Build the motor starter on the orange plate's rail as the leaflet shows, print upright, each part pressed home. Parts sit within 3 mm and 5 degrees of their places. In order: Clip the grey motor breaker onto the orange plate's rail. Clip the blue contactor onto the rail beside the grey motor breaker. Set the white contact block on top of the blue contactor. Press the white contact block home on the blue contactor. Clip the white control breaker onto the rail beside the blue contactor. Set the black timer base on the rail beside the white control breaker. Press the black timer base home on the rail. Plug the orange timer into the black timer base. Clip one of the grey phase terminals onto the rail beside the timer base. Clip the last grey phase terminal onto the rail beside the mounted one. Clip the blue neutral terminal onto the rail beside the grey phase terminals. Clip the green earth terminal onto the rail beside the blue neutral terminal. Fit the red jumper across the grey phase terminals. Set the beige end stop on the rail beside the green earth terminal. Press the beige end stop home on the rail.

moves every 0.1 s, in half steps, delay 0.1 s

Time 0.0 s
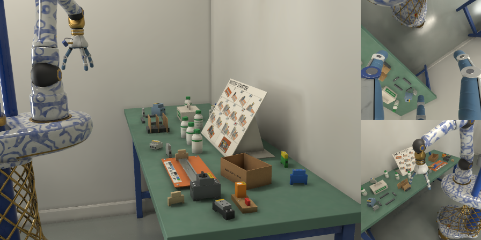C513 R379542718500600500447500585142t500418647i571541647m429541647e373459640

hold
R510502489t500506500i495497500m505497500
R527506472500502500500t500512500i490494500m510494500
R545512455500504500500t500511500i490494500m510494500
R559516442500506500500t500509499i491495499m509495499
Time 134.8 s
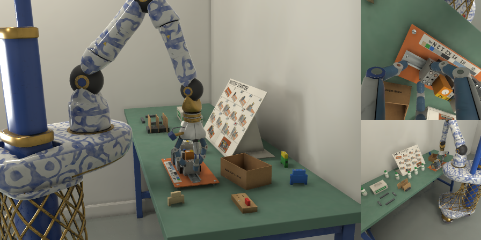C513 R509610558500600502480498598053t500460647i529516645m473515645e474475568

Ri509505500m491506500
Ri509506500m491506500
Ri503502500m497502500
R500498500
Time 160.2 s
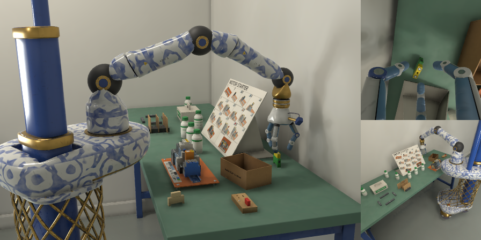C513 R589607586500600500400500502058t500463647i532519646m468518647e516510573

hold
hold
hold
Rt500514500m499500500
hold
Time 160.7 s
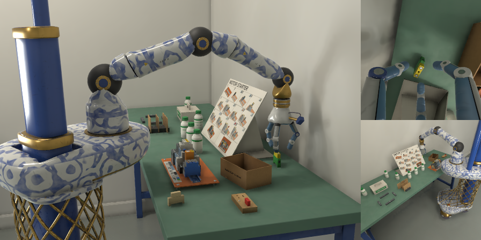C513 R589606587500600500400500497058t500463647i532519646m468518647e516511573

hold
hold
hold
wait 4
R509508509499496498500
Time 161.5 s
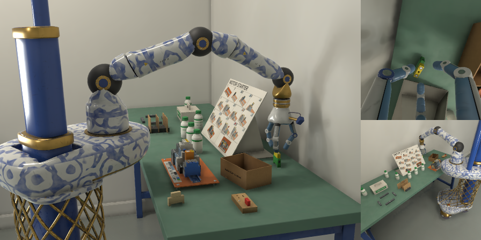C513 R589606587500600500400500498049t500477647i532519646m467518647e516511573

R515516517499494498500
R518526520499494498500
R516528515
R509526509
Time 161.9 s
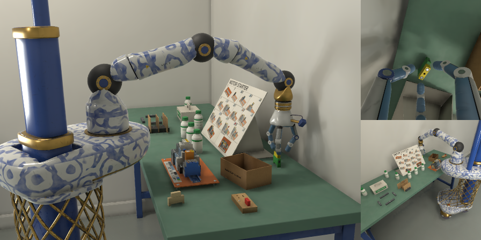C513 R592610590501600500400501494049t500477647i532519646m467518647e518516575

R502518504
R500508500
R500502500
hold
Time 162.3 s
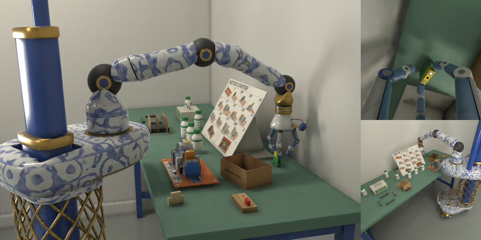C513 R593614591501600500400501494049t500477647i532519646m467518647e519520576

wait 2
Ri493496500m508496500
R500500500500498500500
hold
Ri497498500
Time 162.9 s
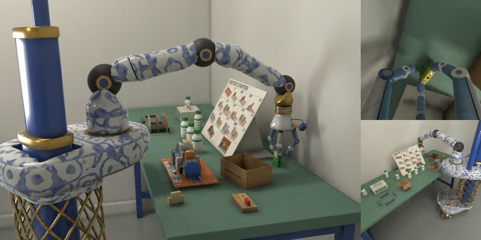C513 R593614591501600500400501493041t500477647i527516647m473515647e519520576

Ri496498500m505498500
Ri493497500m506497500
Ri491497499m508497499
Ri490497499m509497498
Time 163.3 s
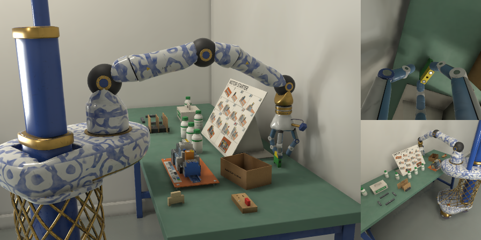C513 R593614591501600500400501493039t500477647i526514648m474514648e519520576

R500500500i489498497m510498496
Ri488500496m511499495
hold
hold
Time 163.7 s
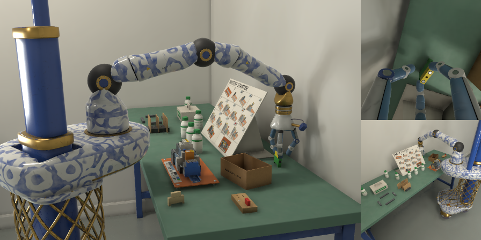C513 R593614591501600500400501493038t500477647i525513647m474513647e519520576

R499478498
R495456494500502500500
R474450477500508500500
R452454458500518500500e472412460
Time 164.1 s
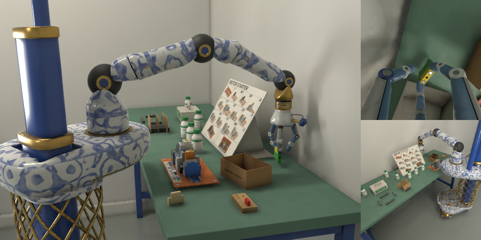C513 R592608590501600500400501494038t500477647i525514647m474513646e518517575

R437442445500530500500e459398455
R428432441500542500500e445396468
R419438436498552501500
R414454430499558503500
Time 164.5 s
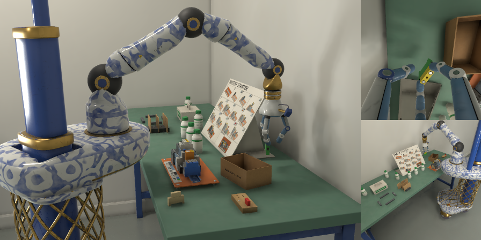C513 R580598580502600499401502514038t500477647i525514647m474513646e509496568

R410476425499560503500
R407492424498562501500
R405498425498564501500
R405498423498564501500
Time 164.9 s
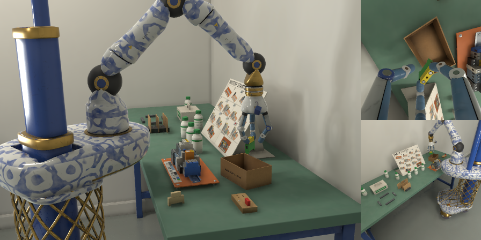C513 R561592565502600498416503555038t500477647i525514647m474513646e496479564

R406500422498564501500
R408500426498562501500
R416504433498556501500
R428508441500550500500
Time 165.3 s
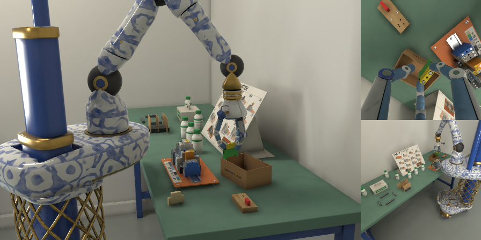C513 R541592549502600497450504587038t500477647i525514647m474513646e485471561

R445518453500538500500
R460522466498528501500
R479516483
hold
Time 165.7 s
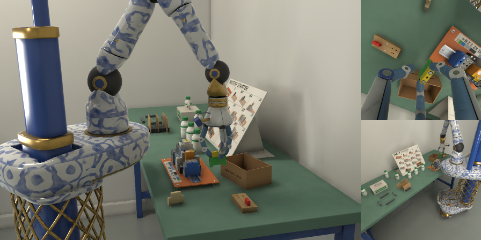C513 R528596538502600496479504598038t500477647i525514647m474513646e481468558

hold
hold
B499503500
R500500500500502500500 B496511500
B492522500
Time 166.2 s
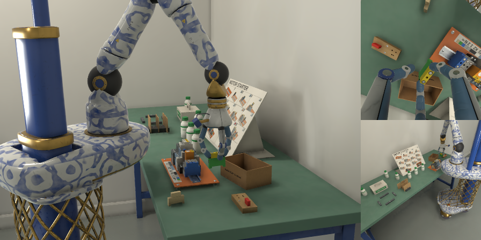C513 R528596538501600496479504598038t500477647i525514647m474513646e481469558

R496498502500500500500 B489530500
B488532500
B489529501
B492520501
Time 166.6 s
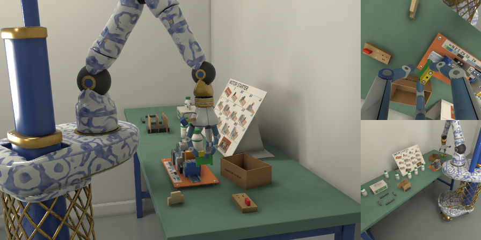C513 R516596543501600496480504598038t500477647i525514647m474513646e470469563

B496509500
hold
hold
hold
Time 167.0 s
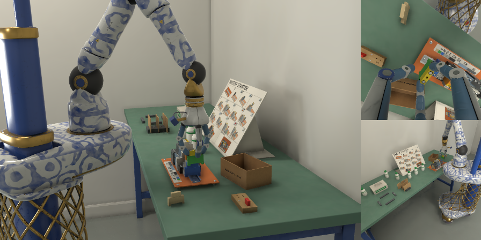C513 R511596545501600496480504598038t500477647i525514647m474513646e465469565

hold
hold
R502506499
R502512499
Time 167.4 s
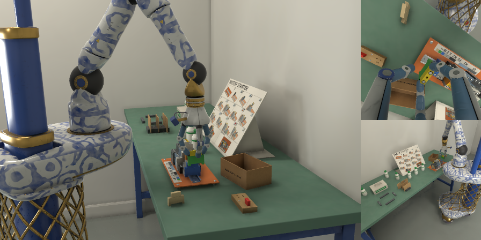C513 R511596545501600496480504598038t500477647i525514647m474513646e465469565

hold
hold
hold
hold
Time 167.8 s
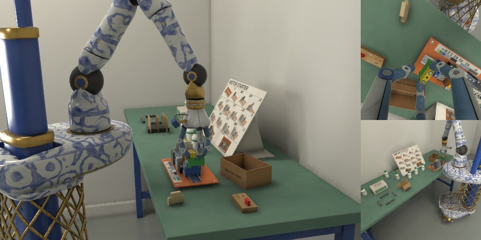C513 R512598545501600496480504598038t500477647i525514647m474513646e466470564

hold
R499510507501498502500
R498520514
R495528522502498504500
R492534526
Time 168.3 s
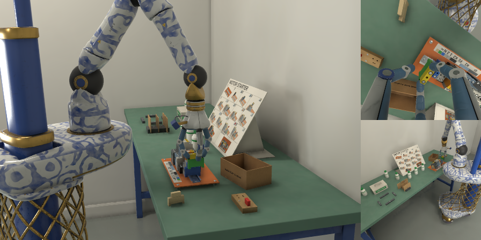C513 R511600546500600496479504598038t500477647i525514647m474513646e468471565

R493532523504498503500
R496528520
R497520512
R497516508
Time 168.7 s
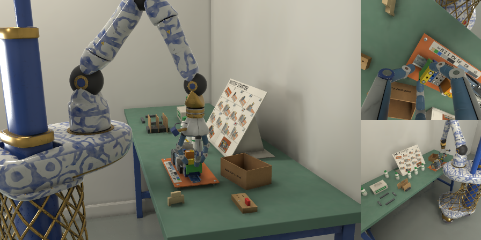C513 R510606551498600498478501597038t500477647i525514647m474513646e472474565

R499510503500500500500
R500506500
R500506500
R500506500
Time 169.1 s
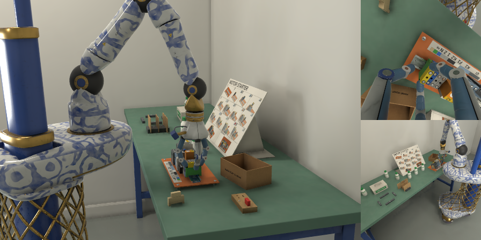C513 R510609552498600498477501597038t500477647i525514647m474513646e474475565

R500508500501500497500
R500512500
R500514500501500497500
R500516500i499500500m502502502
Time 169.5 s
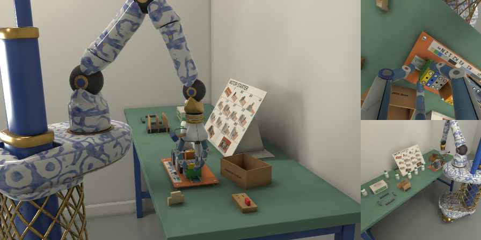C513 R510611552499600499478501597038t500477647i525514647m474513646e475476564

R500520500m503504503
R500522500i497501501m503505505
R500522500i495501501m504506505
Ri494501502m505507505
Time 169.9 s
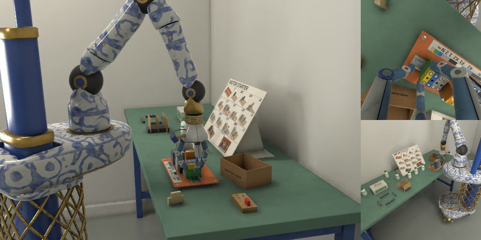C513 R510611552500600500478500597038t500477647i527514646m475513646e475476563

R497516499i491501501m503508504
R496512500
R496504502
R496498502
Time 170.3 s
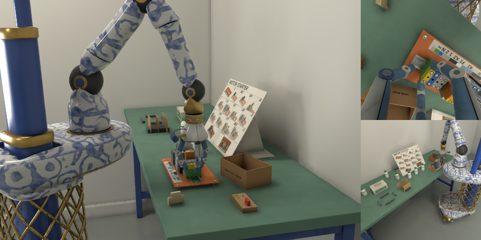C513 R510611552501600500478500597038t500477647i527515648m476514648e474476563

Ri497498497m500499496
Ri496497495m495500496
Ri497497495m493501496
R500498500i495497494m498501495
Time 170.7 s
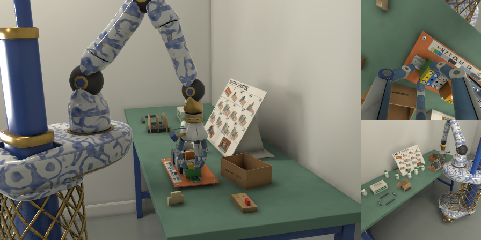C513 R510610552500600499478501597040t500477647i526515648m473515649e474476563

Ri494498496m503499498
Ri494499499m506498501
Ri493500502
Ri492501504m506498503
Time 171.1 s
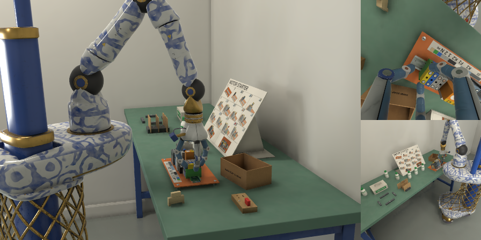C513 R510610552500600499477501597040t500477647i525513644m472515645e474475564

Ri493500502
Ri498500499m502500500
Rt500499500i501500496m499501498
Rt500498500m498501498
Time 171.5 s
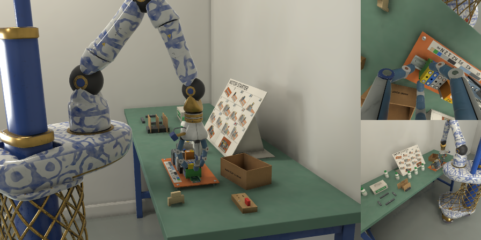C513 R510610552500600499477501597039t500477647i525514648m473515648e474475564

Rt500497500i502501498m497502498
Rt500497500m497502499
Rt500493500i505504500m494503500
Rt500487499i509506501m493505500
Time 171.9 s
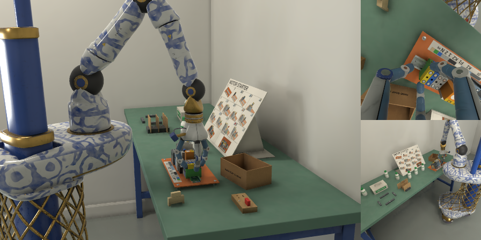C513 R510610552500600499477501597044t500474647i527514645m470516646e474475564

Rt500489500i507505502m495504501
Rm498502501
Ri500501501m501500500
Rt500499500i498499500m503499500
